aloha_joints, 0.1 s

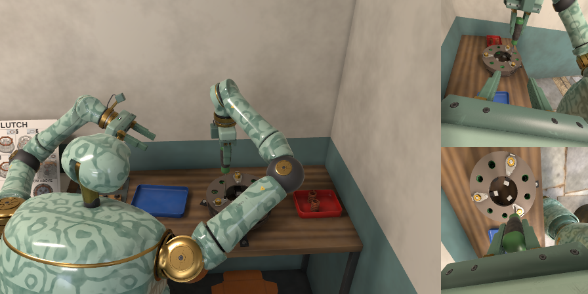R joints 146 43 -97 93 -115 139 67, 507 -241 266, 1 -3 -100, -93 -37 1, 29. L joints 96 35 -46 108 -90 78 142, 494 9 286, 0 -91 -42, -100 0 0, 52. Torso joints 168. Base. Camera -515 -482 991, 81 21 -55, 26 -97 2
[1.684, 0.604, -0.808, 1.889, -1.574, 1.355, 2.479, 0.48, 2.544, 0.758, -1.698, 1.629, -2.011, 2.430, 1.177, 0.26, 0.168, 0.000, 0.000, 0.000]

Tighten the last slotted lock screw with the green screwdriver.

[1.683, 0.604, -0.807, 1.889, -1.573, 1.355, 2.479, 0.48, 2.564, 0.751, -1.714, 1.613, -2.003, 2.434, 1.100, 0.00, 0.168, 0.000, 0.000, 0.000]
